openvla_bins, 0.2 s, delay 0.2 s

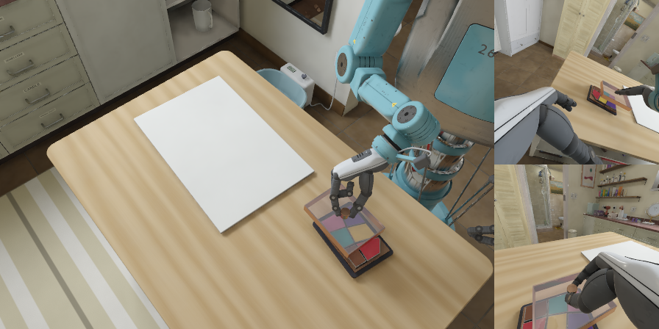R 203 96 851, -9 94 32, -99 -13 9, 4, tips 15 33 124, 16 59 125, 7 45 63. L 476 84 824, -65 -19 73, 45 -88 16, 96, tips 15 12 123, 21 -106 124, 4 -106 125. Base. Camera 1667, 0 -57 -82

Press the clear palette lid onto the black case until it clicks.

132 132 130 128 128 128 0 128 128 128 128 128 128 128 128 128 128 128 128 128 128 128 255 128 128 128 128 128 128 128 128 128 128 128 128
